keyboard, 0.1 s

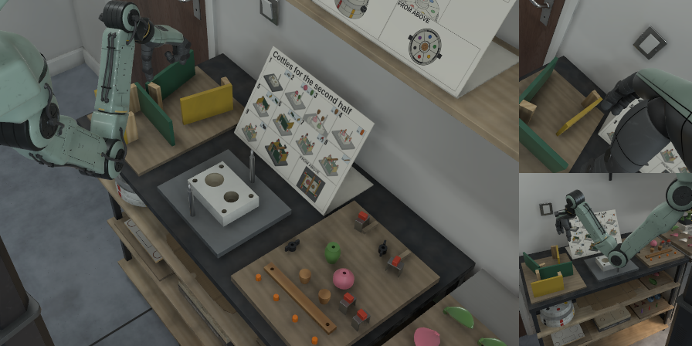R -260 1142 1481, 0 100 1, 69 0 72, 87, tips 20 2 149, 30 107 150, 8 110 150, -13 48 80. Camera 1434, 0 73 69, 100 0 0

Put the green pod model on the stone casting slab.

> d16 f6 s16 e1 x19 thumb 0 4 0 index 0 -4 0 middle 0 -3 0
